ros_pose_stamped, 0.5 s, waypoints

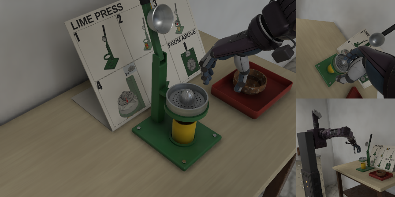R 374 -290 235, 1 0 -100, 98 19 1, 49, tips 13 9 105, 18 70 105, 3 70 106, -11 70 102, -23 72 92. Base. Camera 191 207 630, 45 -61 -65, -80 -59 0
pose: {position: {x: 0.3736, y: -0.2902, z: 0.2352}, orientation: {x: 0.637, y: 0.771, z: 0.002, w: 0.002}}
gripper: {position: 0.0487}
thumb: {thumb_x: 0.0126, thumb_y: 0.0087, thumb_z: 0.1048}
index: {index_x: 0.0182, index_y: 0.0700, index_z: 0.1054}
middle: {middle_x: 0.0030, middle_y: 0.0700, middle_z: 0.1058}
ring: {ring_x: -0.0107, ring_y: 0.0703, ring_z: 0.1017}
little: {little_x: -0.0234, little_y: 0.0717, little_z: 0.0919}
base: {forward: 0.0000, left: 0.0000, turn_left: 0.000}

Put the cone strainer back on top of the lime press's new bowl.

pose: {position: {x: 0.3650, y: -0.2887, z: 0.2368}, orientation: {x: 0.636, y: 0.771, z: 0.001, w: -0.001}}
gripper: {position: 0.0491}
thumb: {thumb_x: 0.0127, thumb_y: 0.0079, thumb_z: 0.1047}
index: {index_x: 0.0182, index_y: 0.0701, index_z: 0.1053}
middle: {middle_x: 0.0030, middle_y: 0.0699, middle_z: 0.1058}
little: {little_x: -0.0234, little_y: 0.0719, little_z: 0.0918}
base: {forward: 0.0000, left: 0.0001, turn_left: 0.000}
